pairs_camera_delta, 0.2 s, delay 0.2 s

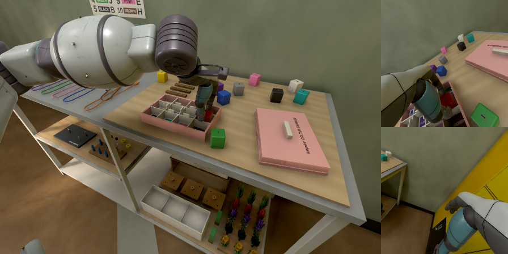R 704 154 16, 0 78 63, 64 -48 59, 119, tips 21 -14 152, 30 130 154, 6 130 155. L 47 -52 557, 2 76 65, -44 59 -68, 22, tips 21 -29 153, 22 -86 155, 9 -56 79. Base. Head 40 39. Camera 378, 0 -78 -63

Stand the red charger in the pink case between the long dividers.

R: position x=+0 y=+0 z=+0 | L: position x=+0 y=-3 z=-2 rotation rx=+0.5 ry=+0.0 rz=+0.0 grip=+4 thumb thumb_x=+0 thumb_y=+2 thumb_z=+0 index index_x=-1 index_y=-3 index_z=+0 middle middle_x=+0 middle_y=+0 middle_z=+0 | base forward=+0 left=+0 turn_left=+0.0 | head pan=-0.1 tilt=+0.0
